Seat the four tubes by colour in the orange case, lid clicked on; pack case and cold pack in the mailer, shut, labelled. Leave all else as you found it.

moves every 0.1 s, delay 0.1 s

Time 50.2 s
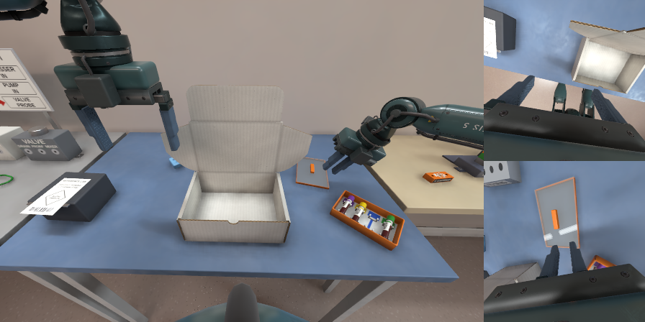C537 R566584356465590527592539490021e623528277 L458542316500600500600500501110e395499276 E500537

R467497555527481502500
R466498554528482501500
R465498553528484501503
R464500552528486500500
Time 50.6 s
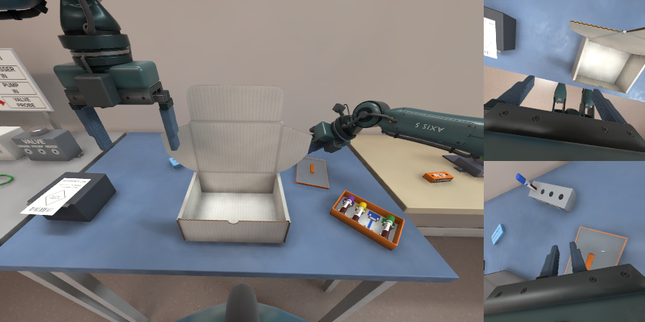C537 R552583379453575546588537531021e615534288 L458542316500600500600500501110e395499276 E500537

R463502551528487499500
R462502550528488498500
R462503548527490498500
R463507545522492498500
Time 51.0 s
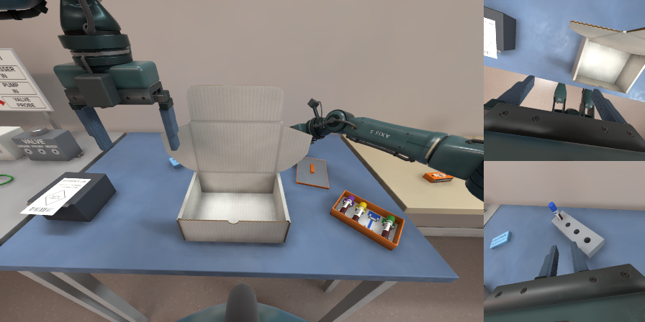C537 R537583400443554561579518558024e602545299 L458542316500600500600500501110e395499276 E500537

R468511540516495498500
R474513532509497498500
R481513522
R488509514
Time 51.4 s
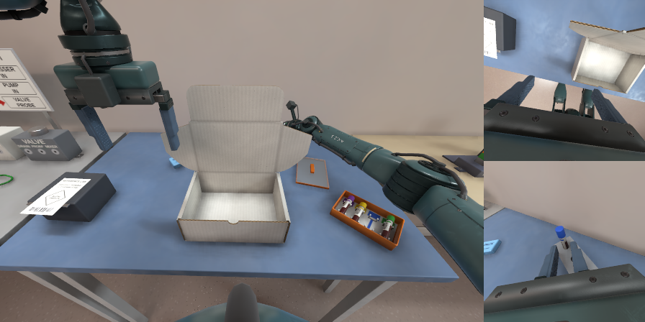C537 R523586416438541567573500568024e579558308 L458542316500600500600500501110e395499276 E500537

R493506509
R496503505
hold
hold
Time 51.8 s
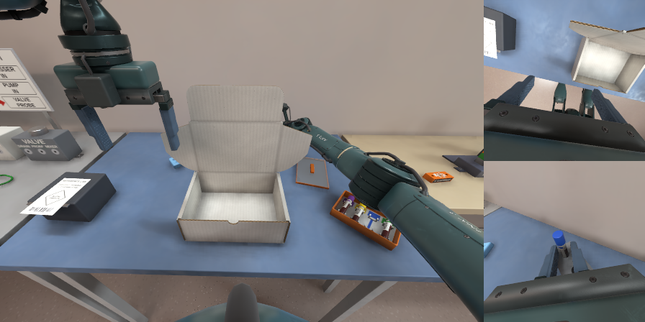C537 R519589420438541567573500568024e567558310 L458542316500600500600500501110e395499276 E500537

hold
R500501500500501500486
hold
hold
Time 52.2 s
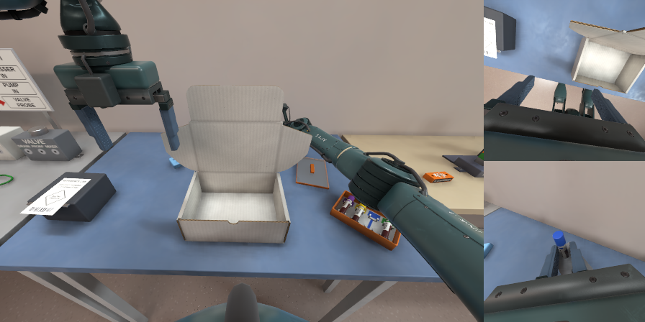C537 R519589420439541568574500567017e567558310 L458542317500600500600500501110e395499276 E500537

hold
R501495500
R501487500500500500497
R502476497499501500500
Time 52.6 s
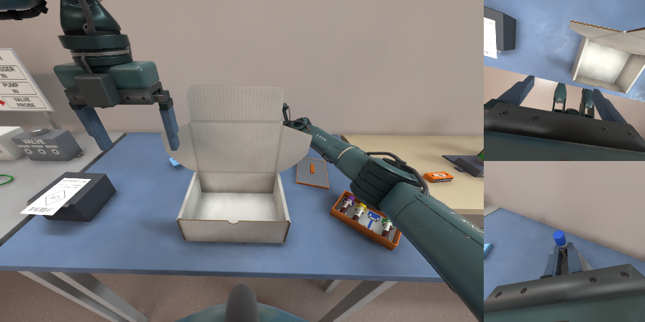C537 R520587420439541568574500567012e569557310 L458542316500600500600500501110e395499276 E500537

R505467492496502500500
R512470483491505500500
R519483472486509501500
R523498464482512501500e547460486 Le500500500
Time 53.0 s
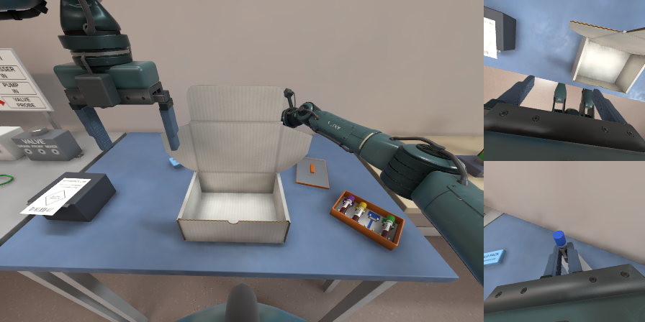C537 R523576416443547567578505563012e579550309 L458542317500600500600500501110e395499276 E500537

R528504458479514501500
R532506451476516500500
R535507447474517500500
R535507446473518501500
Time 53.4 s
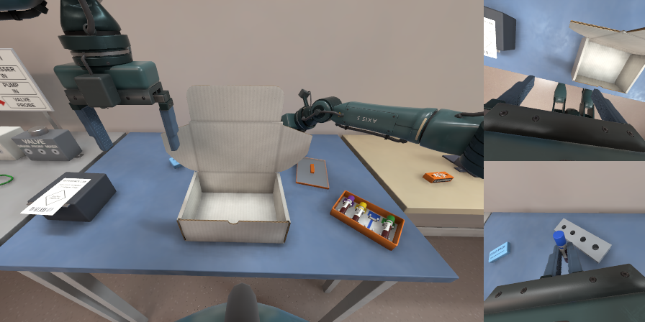C537 R537578395458568560590524537012e600529299 L458542317500600500600500501110e395499276 E500537

R535506446473518501500
R534505445473518500500
R534504444473518500500
R533504445474517500500
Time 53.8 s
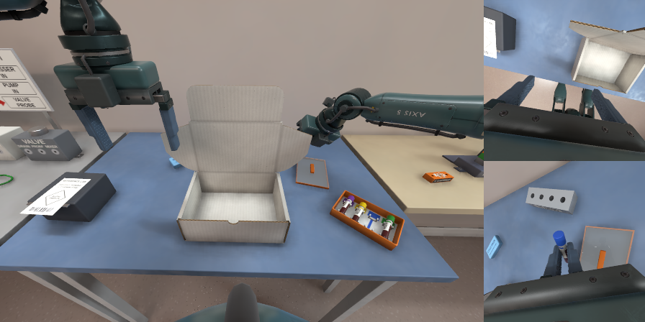C537 R550580375469585543595532506012e609524292 L458542317500600500600500501110e395499276 E500537

R533504445473517500500e518492478
R533503444473518500500e517493478
R533502443473518501500e518497476
R532502444473517501500
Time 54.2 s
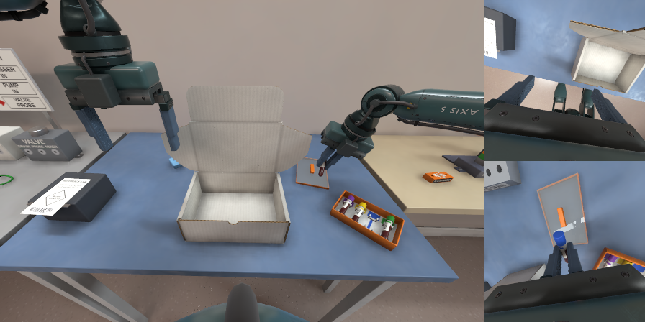C537 R564582351476596516591528469012e617521282 L458543316500600500600500501110e395499276 E500537

R532502445473517501500
R531502444473517500500
R529506447475516500500
R526511454478515500500
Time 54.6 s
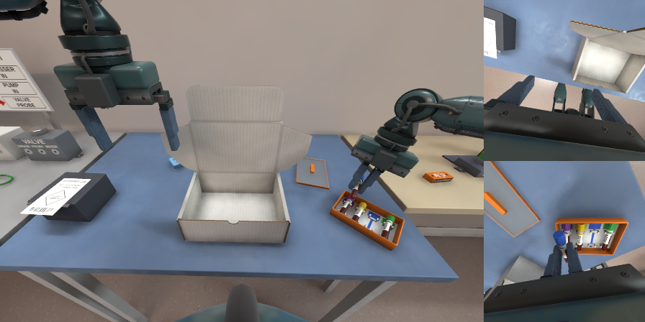C537 R577583328475596486579512440012e625523271 L458542317500600500600500501110e395499276 E500537

R518515468484510501500
R510516482491505501500
R504512492496502500500
R501505498
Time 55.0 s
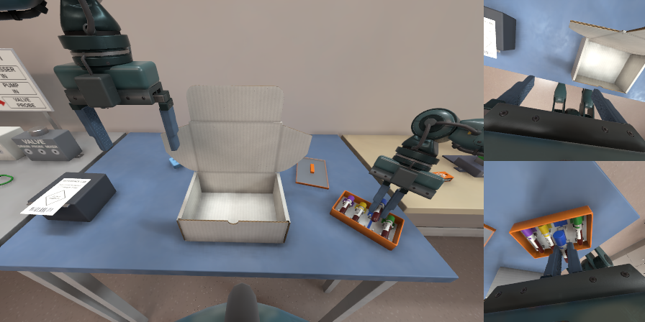C537 R584590316471591472570501429012e630528264 L458542316500600500600500501110e395499276 E500537

hold
hold
hold
R501508501
R502516501500499500500
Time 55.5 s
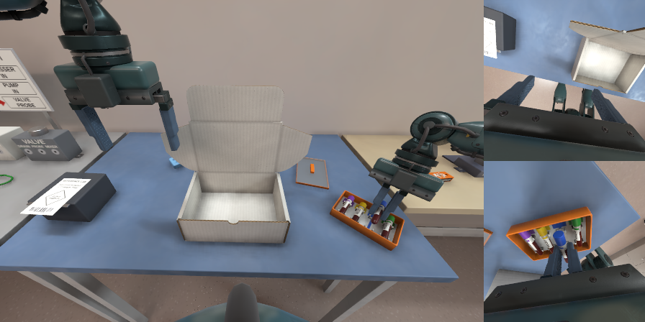C537 R584591316471591472570500429012e630528264 L458542316500600500600500501110e395499276 E500537

R501519501
R500515501500500500506
R500509500
hold
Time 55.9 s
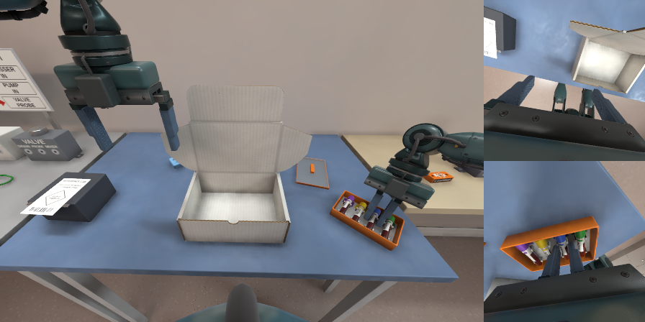C537 R584598316471591471571500429018e630530265 L458542316500600500600500501110e395499276 E500537

hold
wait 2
R500492500
R499483502
R494479514505497498500
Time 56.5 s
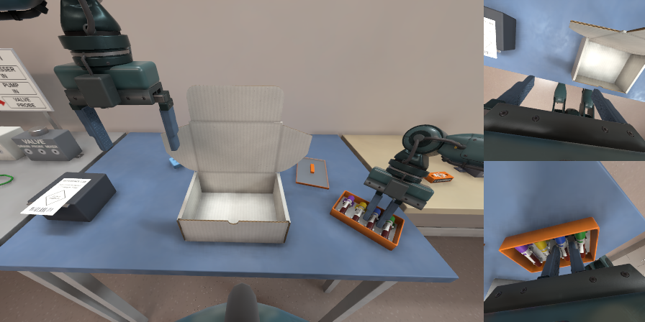C537 R584597316471591471571500429018e630530265 L458542316500600500600500501110e395499276 E500537

R489481529509494496504
R484487543514491494500
R482493552518489491507
R483495554520487488500
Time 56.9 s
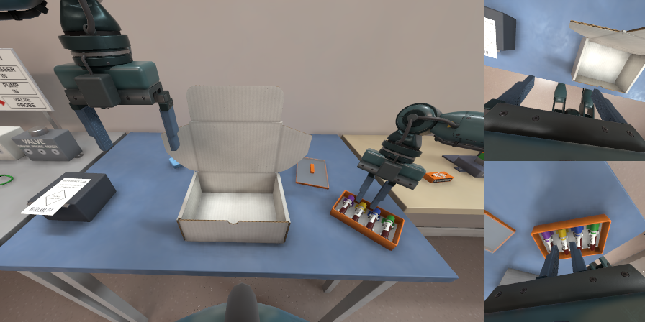C537 R579589330480596483577505437025e623524275 L458542316500600500600500501110e395499276 E500537

R483492556522486485503
R480490554522485485500
R476490551521484486500
R473497544518484488500e472490524
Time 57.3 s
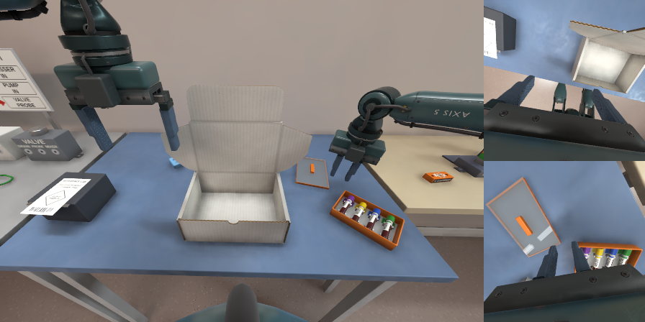C537 R571585353501599511590504456028e612519287 L458542316500600500600500501110e395499276 E500537

R474506536514487491500e475496521
R483514522509492495500e484501514
R492516510505496498500
R498511502
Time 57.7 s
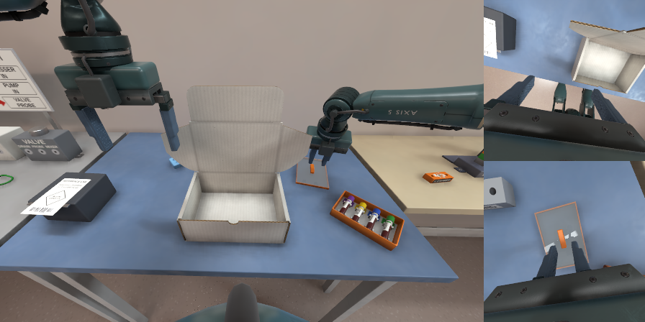C537 R563587365509596528596500471028e605518293 L458543316500600500600500501110e395499276 E500537

hold
hold
hold
hold
R502504506
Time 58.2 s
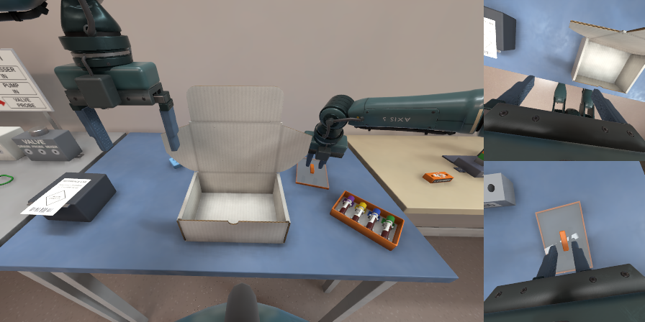C537 R562590366509595530596500472028e604519294 L458543316500600500600500501110e395499276 E500537

R504509511
R503514509
R501514504
R500509501500499500500
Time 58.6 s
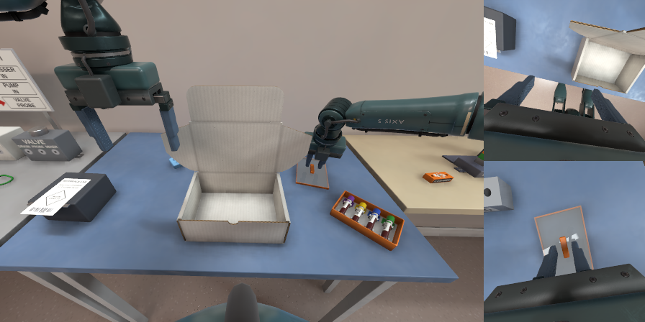C537 R563593368509595530596500472028e603521295 L458543316500600500600500501110e395499276 E500537

hold
hold
hold
R500500500500500500480
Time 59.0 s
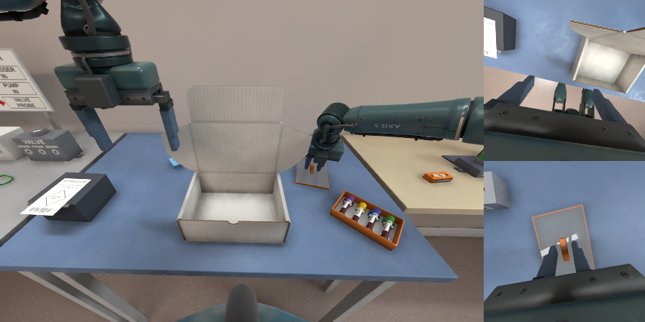C537 R563596369509595530596500473028e603522296 L458543317500600500600500501110e395499276 E500537

hold
hold
hold
hold
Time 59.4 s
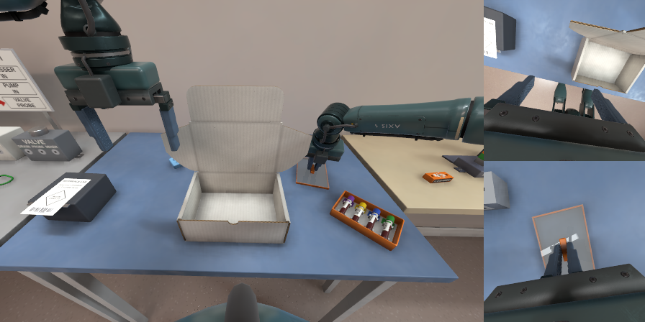C537 R563596369509595530596500473011e603522296 L458543316500600500600500501110e395499276 E500537

hold
R500495500500500500497
R500486500500500500497
R503479494500496500497
R507477482500488500497
R513479469500480500497
